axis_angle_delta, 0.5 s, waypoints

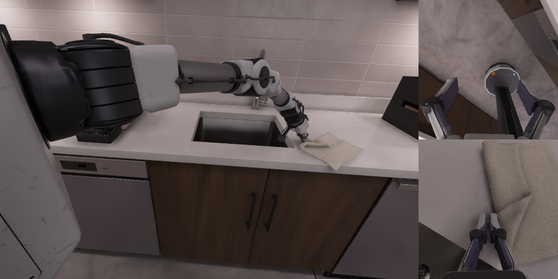R 62 -1032 20, -22 -60 -77, -97 24 8, 3. L 680 248 329, 0 0 -100, 0 -100 0, 96. Camera -233 -177 448, 64 -58 -50, -66 -75 4

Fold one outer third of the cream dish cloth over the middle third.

right position: -0.3 0.3 1.7; rotation: -0.04 0.55 -0.83 10.2; gripper: 0.6
left position: 0.0 -0.2 0.0; rotation: 0.99 0.15 -0.03 0.1
